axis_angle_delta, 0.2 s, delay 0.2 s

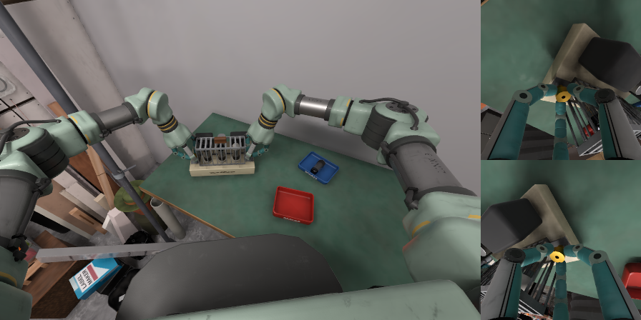R 567 -98 76, 1 29 -96, -89 -43 -14, 21, tips 0 -21 146, 12 7 146, -17 10 146. L 579 125 76, -2 -29 -96, 84 -53 15, 20, tips 0 20 146, 13 -8 146, -16 -10 147. Base. Head -6 50. Camera 95 -3 608, 64 -7 -77, -11 -99 0

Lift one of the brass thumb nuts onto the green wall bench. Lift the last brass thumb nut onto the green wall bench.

right position: 0.2 -0.1 1.0; rotation: 0.63 0.78 0.06 0.1; gripper: 0.5; thumb: 0.0 0.7 -0.2; index: -0.7 -0.5 -0.4; middle: 0.9 -0.5 -0.4
left position: 0.3 -0.1 1.0; rotation: 0.34 0.94 0.00 0.2; gripper: 0.5; thumb: 0.0 -0.8 -0.3; index: -0.9 0.5 -0.5; middle: 1.0 0.6 -0.5
base: 0.0 0.0 0.0
